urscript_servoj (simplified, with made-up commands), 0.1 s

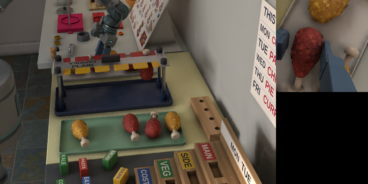R joints -11 55 85 7 65 10, 538 129 36, -44 2 -90, 4 100 0, 61. Torso joints 266. Camera 77 -1534 912, 31 80 -52, 93 -38 -2
servoj([-0.1998, 0.9578, 1.4899, 0.1154, 1.1329, 0.1685])
rq_move(82)
set_torso([0.266])

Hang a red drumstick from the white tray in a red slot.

servoj([-0.1981, 0.9588, 1.4910, 0.1143, 1.1296, 0.1672])
rq_move(122)
